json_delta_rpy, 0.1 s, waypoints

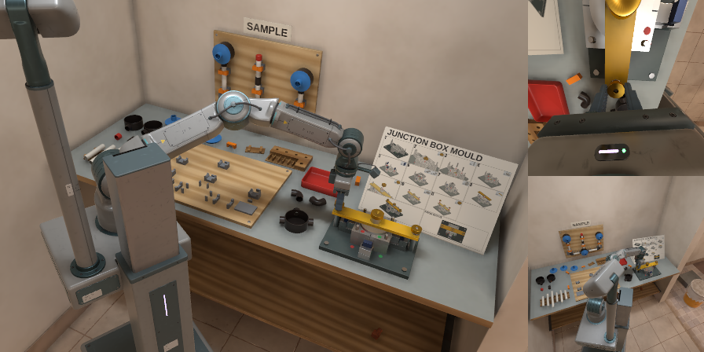R -252 -593 963, 0 1 -100, -62 78 0, 30. Base. Camera -1020 278 1868, 65 -48 -58, -57 -82 4

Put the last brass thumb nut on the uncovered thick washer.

{"arm": {"position": {"x": 0.3, "y": -0.1, "z": -1.8}, "rotation": {"roll": -0.1, "pitch": 0.5, "yaw": -30.0}, "grip": 0.20}, "base": {"forward": 0.8, "left": 0.0, "turn_left": 0.0}}
